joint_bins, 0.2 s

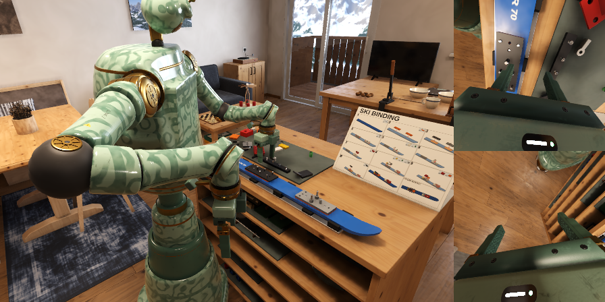R joints 11 88 -29 134 100 -90 73, 282 -371 175, 1 0 -100, -1 100 0, 110. L joints 26 32 -38 110 92 -136 51, 382 205 89, -1 0 -100, 70 71 -1, 62. Torso joints 439. Base. Camera 357 -881 653, -12 89 -44, 99 12 -4

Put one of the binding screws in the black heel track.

128 128 128 128 128 128 128 255 120 141 147 123 126 139 99 61 128 128 128 128
